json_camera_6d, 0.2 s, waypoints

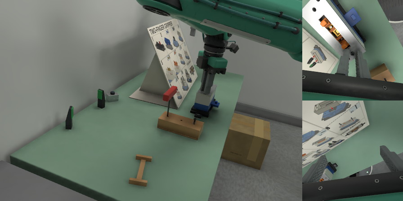R 217 -300 1186, -11 91 41, 67 -23 71, 110. L 187 -40 931, -12 90 41, 34 43 -84, 14. Camera 1217, 12 -91 -41
{"right": {"position": [0.217, -0.300, 1.186], "rotation": [-0.736, -0.351, 0.578, 0.667, -0.233, 0.708], "gripper": 0.110}, "left": {"position": [0.187, -0.040, 0.931], "rotation": [0.933, -0.035, 0.359, 0.338, 0.427, -0.838], "gripper": 0.014}}

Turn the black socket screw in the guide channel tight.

{"right": {"position": [0.216, -0.300, 1.185], "rotation": [-0.737, -0.351, 0.578, 0.667, -0.234, 0.708], "gripper": 0.110}, "left": {"position": [0.187, -0.040, 0.931], "rotation": [0.847, -0.119, 0.518, 0.517, 0.410, -0.751], "gripper": 0.014}}
